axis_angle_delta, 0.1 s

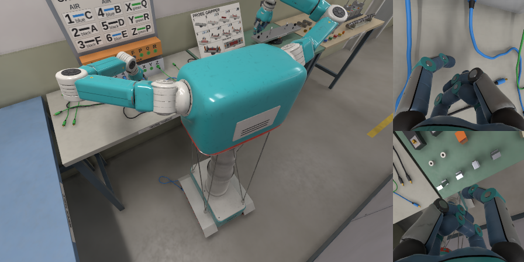R 400 -404 1118, 19 7 -98, -92 -33 -20, 0, tips 0 17 96, 15 0 123, 0 -16 70, -15 0 123. L 518 272 927, 42 -26 -87, 74 -46 50, 0, tips 0 -17 96, 15 0 123, 0 16 70, -15 0 123. Base. Camera -424 404 1597, 55 -29 -78, -45 -89 1

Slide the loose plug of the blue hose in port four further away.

right position: 0.0 0.0 0.0; thumb: 0.0 0.7 -1.2; index: 0.0 0.0 0.0; middle: 0.0 -0.1 0.6; ring: 0.0 0.0 0.0
left position: -2.6 -4.5 -0.1; rotation: -0.03 0.02 -1.00 15.0; thumb: 0.0 -0.7 -1.2; index: 0.0 0.0 0.0; middle: 0.0 0.1 0.7; ring: 0.0 0.0 0.0
base: 0.0 0.0 0.0
